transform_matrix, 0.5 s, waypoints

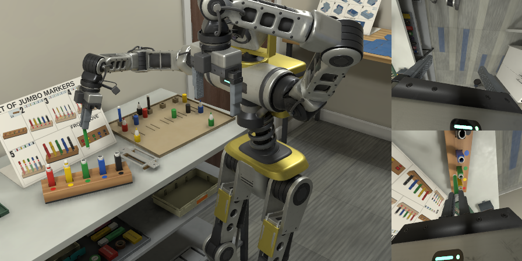R 439 -379 229, 32 -1 -95, 10 99 2, 10. L 389 259 516, 0 0 -100, 0 100 0, 110. Base. Camera 971 969 935, -52 -71 -47, -79 61 -4
right matrix: -0.942 0.098 0.321 0.439 0.100 0.995 -0.009 -0.379 -0.320 0.023 -0.947 0.229; gripper: 0.010
left matrix: -1.000 -0.001 0.001 0.389 -0.001 1.000 0.001 0.259 -0.001 0.001 -1.000 0.516; gripper: 0.110
base: 0.000 0.000 0.000

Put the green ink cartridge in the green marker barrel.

right matrix: -0.942 0.027 0.336 0.467 0.026 1.000 -0.008 -0.361 -0.336 0.001 -0.942 0.215; gripper: 0.000
left matrix: -1.000 -0.001 0.001 0.389 -0.001 1.000 0.000 0.259 -0.001 0.000 -1.000 0.516
